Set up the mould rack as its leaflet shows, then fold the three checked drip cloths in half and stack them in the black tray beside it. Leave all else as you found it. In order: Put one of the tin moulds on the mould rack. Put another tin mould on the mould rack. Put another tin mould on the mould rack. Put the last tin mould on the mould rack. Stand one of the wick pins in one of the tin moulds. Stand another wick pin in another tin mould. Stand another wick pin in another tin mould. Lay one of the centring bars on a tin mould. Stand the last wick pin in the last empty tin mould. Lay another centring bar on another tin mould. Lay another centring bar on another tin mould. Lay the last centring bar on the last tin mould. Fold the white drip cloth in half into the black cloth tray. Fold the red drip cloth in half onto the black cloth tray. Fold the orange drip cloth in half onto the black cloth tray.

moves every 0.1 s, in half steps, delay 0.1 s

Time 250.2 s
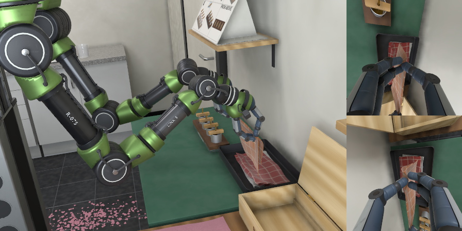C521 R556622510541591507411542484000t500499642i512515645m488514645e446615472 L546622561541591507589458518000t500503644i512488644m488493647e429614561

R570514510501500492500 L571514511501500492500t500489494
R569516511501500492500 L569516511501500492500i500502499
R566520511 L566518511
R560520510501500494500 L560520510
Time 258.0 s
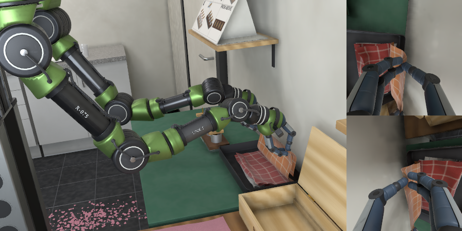C521 R579639513548587508414549484000t500499642i512515645m488514645e457609474 L567639563548587509586451517000t500503644i512489643m488493647e439609561

R500518500 L503518503
R497518500 L498520501
R494518499501500502500 L494518499
R490514498 L489516499
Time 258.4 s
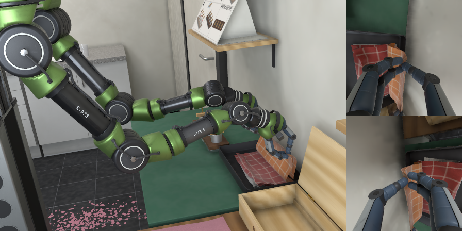C521 R579642513548588508414548484000t500499642i512515645m488514645e457609474 L568642564548587508586451516000t500503644i512489643m488493647e439609561

R485512497 L485512497
R481510495 L480510498
R479508496 L479510496
R479508496 L477508498
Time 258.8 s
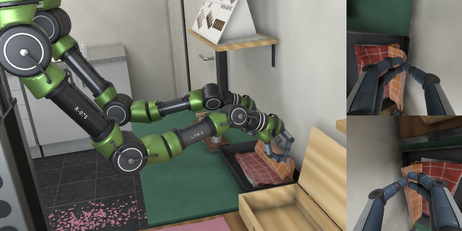C521 R577644513547588508414548485000t500499642i512515645m488514645e455610474 L565644563548587508586452516000t500503644i512489643m488493647e437610561

R479508496 L477508498
R479510496 L477508498
R479510496 L477512498
R479510496 L479510496
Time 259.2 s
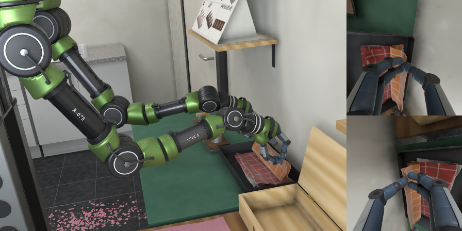C521 R574646512547588508414548485000t500499642i512515645m488514645e452612473 L562646563548587508586451516000t500503644i512489643m488493647e434612561

R482508497 L482508497
R485506497 L483506495
R490504498 L487504497
hold
